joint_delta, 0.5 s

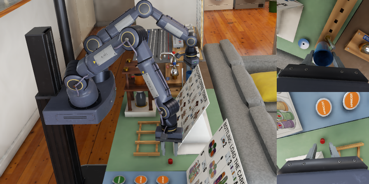R joints 0 54 -38 93 22 33 58, 467 -378 56, 0 0 -100, -99 14 0, 41. L joints 4 57 -4 67 -20 56 -152, 600 254 124, -1 0 -100, -37 93 0, 59. Torso joints 586. Base. Camera 474 -1479 933, -10 88 -46, 99 7 -7

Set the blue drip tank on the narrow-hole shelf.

R500500500501500499500500 L491468504501501532500491 B500500500
